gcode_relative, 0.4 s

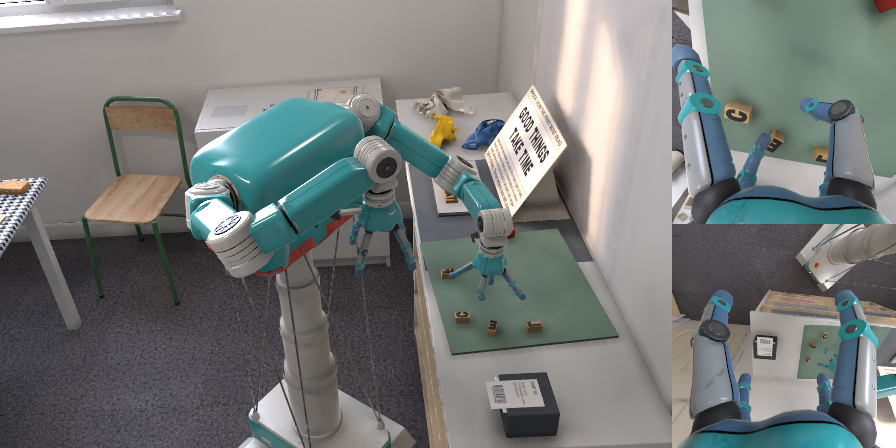R 447 -183 438, -1 0 -100, 0 100 0, 126, tips 0 -73 123, 72 0 123, 0 72 123, -72 0 123. L 484 205 80, -4 -1 -100, -19 98 0, 49, tips 0 32 124, 95 0 110, 0 -31 123, -93 0 111. Base. Camera 1110 -1042 1288, -55 60 -58, 77 63 -8

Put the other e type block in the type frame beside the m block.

T1 G91 G1 X0.1 Y0.0 Z0.4
T2 G91 G1 X45.7 Y-55.5 Z-15.8 A0.0 B0.7 C7.3 S49.6
